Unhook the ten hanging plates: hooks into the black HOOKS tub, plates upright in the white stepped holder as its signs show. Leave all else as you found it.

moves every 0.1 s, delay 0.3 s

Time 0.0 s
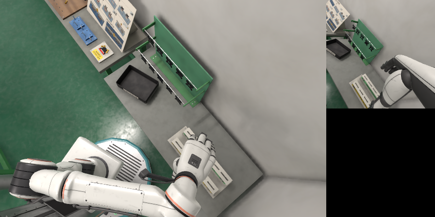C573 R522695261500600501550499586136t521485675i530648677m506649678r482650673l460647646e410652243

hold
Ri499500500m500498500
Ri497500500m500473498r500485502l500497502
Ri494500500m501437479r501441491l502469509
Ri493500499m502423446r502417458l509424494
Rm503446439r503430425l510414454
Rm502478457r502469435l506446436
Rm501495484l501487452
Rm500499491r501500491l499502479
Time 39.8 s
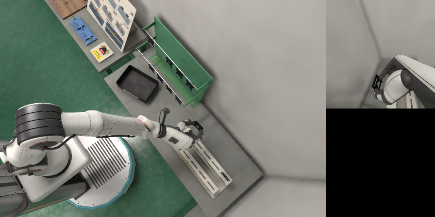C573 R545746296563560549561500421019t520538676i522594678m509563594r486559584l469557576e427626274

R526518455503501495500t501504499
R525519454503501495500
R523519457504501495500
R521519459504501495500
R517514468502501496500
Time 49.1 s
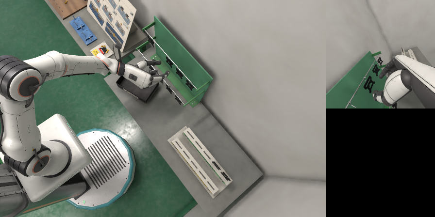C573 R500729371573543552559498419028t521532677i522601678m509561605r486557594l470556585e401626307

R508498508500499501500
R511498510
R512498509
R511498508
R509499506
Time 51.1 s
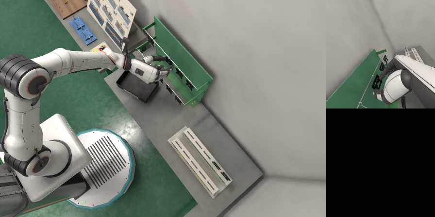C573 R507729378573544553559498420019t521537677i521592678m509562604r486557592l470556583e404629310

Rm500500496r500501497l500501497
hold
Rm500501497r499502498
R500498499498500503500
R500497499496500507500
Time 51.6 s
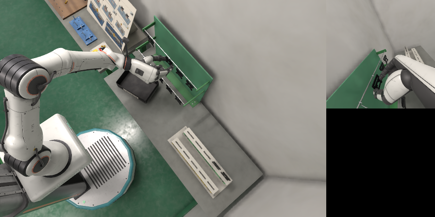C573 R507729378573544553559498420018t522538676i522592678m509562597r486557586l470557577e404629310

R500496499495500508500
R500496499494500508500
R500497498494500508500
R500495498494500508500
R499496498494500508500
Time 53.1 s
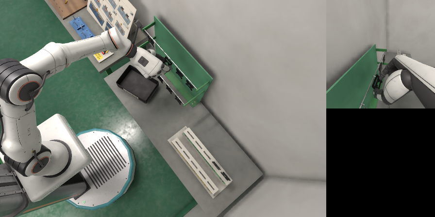C573 R504727376549580535560498420019t522538676i522592678m509563594r486559584l469557576e403625304

R497490496
R495490495
R493491492
R491493483
R493497471501500499500
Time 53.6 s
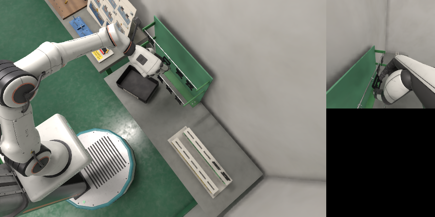C573 R502723374547582533560498420019t522538676i522592678m509563594r486559584l469557576e401623302

R506505461502500498500
R521512456503500497500
R529515453503500497500
R529515452503500496500
R528515452503501495500
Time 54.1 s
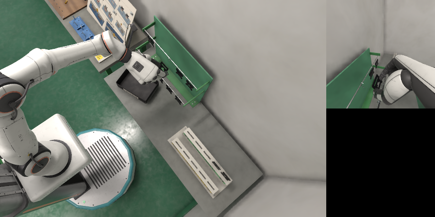C573 R500722363549580534560498420019t522538676i522592678m509563594r486559584l469557576e398618294

R527515454503501495500
R528515453503501496500
R528515453504501496500
R527516453504501495500
R526518453503501495500
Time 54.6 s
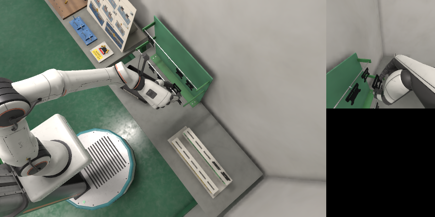C573 R517730339554575539560498420019t522538676i522592678m509563594r486559584l469557576e404617286

R526519453503501494500
R526520453504501494500
R525521453504501494500
R525521453504502494500
R524522454505502493500
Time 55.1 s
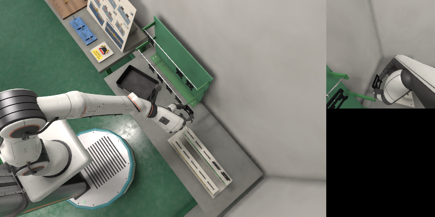C573 R533739314559567544560499420019t522538676i522592678m509563594r486559584l469557576e415620281

R523523454505501493500
R523524455505501493500
R522524455505501493500
R521525456505501493500
R519524459504501493500
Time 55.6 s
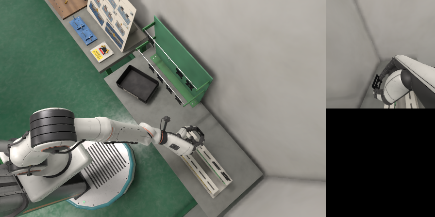C573 R547751289566557549560500420019t522538676i522592678m509563594r486559584l469557576e433630272

R514519468503501495500
R510513477503501496500
R505504489
hold
hold
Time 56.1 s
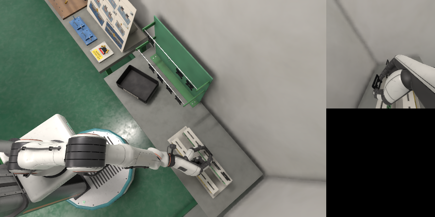C573 R558764268572545553560500420019t522538676i522592678m509563594r486559584l469557576e448646259

hold
R499499500500501500500
hold
hold
hold
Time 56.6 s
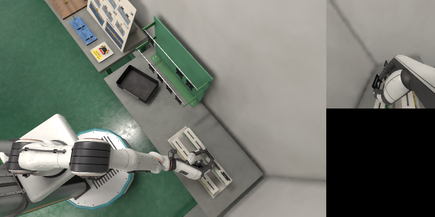C573 R560765265573543554559500419019t522538676i522592678m509563594r486559584l469557576e450649257

hold
R499499501
R498499502
hold
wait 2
R499503500499500500500
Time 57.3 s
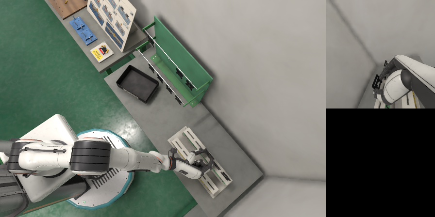C573 R560765266573543553559500419019t522538676i522592678m509563594r486559584l469557576e450649258

R499507500499500499500
R499508500499500499500
R499507500
R498506500
R498505500t500504500i500495499
R499502500t500501500i500498500
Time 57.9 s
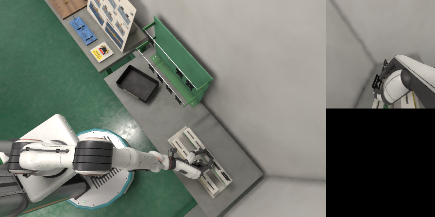C573 R560768266573543553559499419019t522538676i522592678m509563594r486559584l469557576e451651258

Rt500499500i500501500
Ri500501500
Rt500498500i500502500
Rt500497500i500503500
R499499500t500494500i500507500m500500502r500500501l500500501
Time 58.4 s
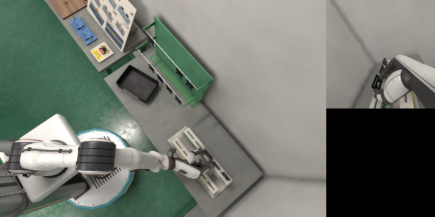C573 R560771266574543552559499419020t522537677i522593679m509563594r486559584l469557576e453653258

Rt499493500m500498505r500498504l500499502
Rt499494500i500504499m500498506r500499507l500500504
Rt499496500m500498506r500499507l500501504
Rt499497500m500499504r500500503l500500504
Rt499502500m500501505r500500503l501498504
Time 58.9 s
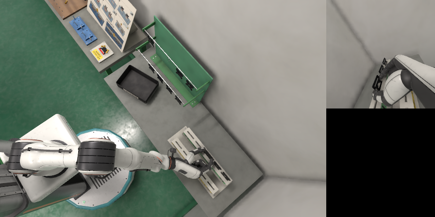C573 R560771266573543552559499419029t522531677i522600679m509562596r486558586l469557577e453653258

Rt500504500i500497500m500502503r500500501
Rt500507499i500495499m500502498r500501497l501500498
Rm500500495r500500496l501501496
Rr500500496
Rt500502500m500500496r500500496l501501497
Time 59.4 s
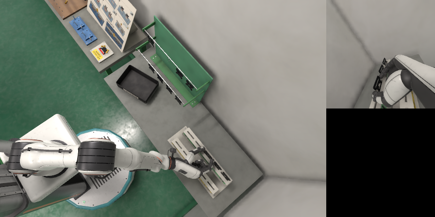C573 R560771266573543552559499419030t522530677i522601678m509561604r486557593l469555584e453653258

R498499499m500500497
R491498494t500500501i500500501m500500499r500500499l500500499
R483497490t499498501i499503501m499500503r500500503l500500502
R479496493t499497501i499504501m500498505r500499506l500500504
R477495502i500503500m500499505r500500506l500500504
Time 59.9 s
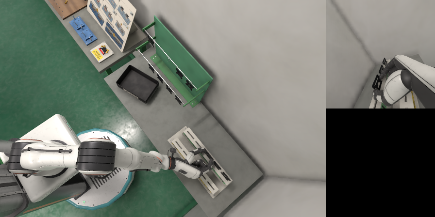C573 R560771266573543552559499419023t522535676i522597677m509562598r486558587l470557579e453653258

R476493520t500498500m500500503r500500503
R476491535m500501503r500500502l500499502
R474490545
R473490546m500501502l501499501
R472490547
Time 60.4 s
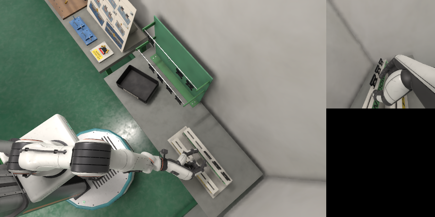C573 R549769266573543552558499419027t521533677i522601678m509560603r486557593l469557583e450649259

R472489548l501500501
R472490548
R472491547500499500500
R472492548
R472493548
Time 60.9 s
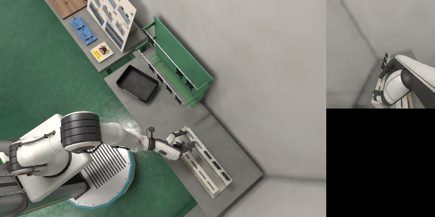C573 R534764290574543552558498419028t521532677i522601678m509561605r486557594l470556584e443641277

R471494548
R472495548
R472496548
R472497549500499500500
R473498546
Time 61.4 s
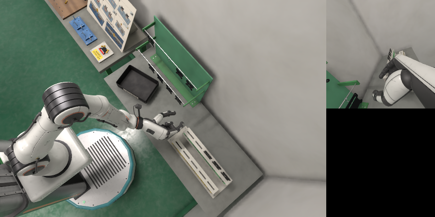C573 R518760315574544552558498419028t521532677i522601678m509561605r486557594l470556585e431637296

R475499542
R480499533
R486500522
R493500511
hold
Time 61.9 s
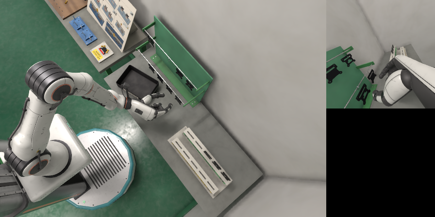C573 R503759340574544552558498419028t521532677i522601678m509561605r486557594l470556585e417638311

hold
hold
hold
hold
hold
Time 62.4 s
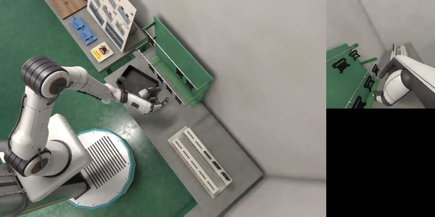C573 R500759346573544552559498419028t521532677i522601678m509561605r486557594l470556585e414638314

hold
hold
R500499498
hold
hold
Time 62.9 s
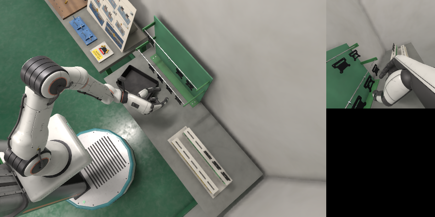C573 R500759346573544552559498419028t521532677i522601678m509561605r486557594l470556585e414638314

hold
hold
hold
hold
hold
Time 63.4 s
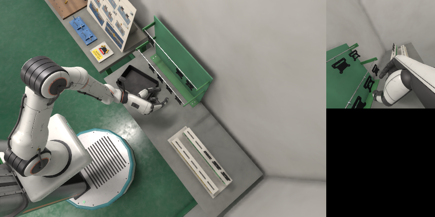C573 R500759346573544552559499419028t521532677i522601678m509561605r486557594l470556585e414638314

hold
hold
hold
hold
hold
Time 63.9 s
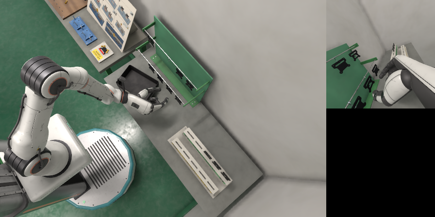C573 R500759346573544552559498419028t521532677i522601678m509561605r486557594l470556585e414638314

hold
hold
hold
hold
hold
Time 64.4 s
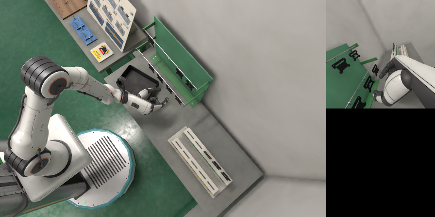C573 R500759346573544552559498419028t521532677i522601678m509561605r486557594l470556585e414638314

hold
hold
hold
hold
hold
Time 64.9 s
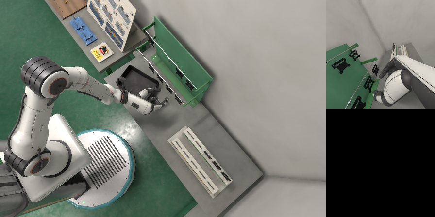C573 R500759346573544552559498419028t521532677i522601678m509561605r486557594l470556585e414638314

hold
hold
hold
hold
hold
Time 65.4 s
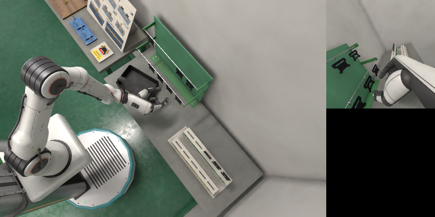C573 R500759346573544552559498419028t521532677i522601678m509561605r486557594l470556585e414638314

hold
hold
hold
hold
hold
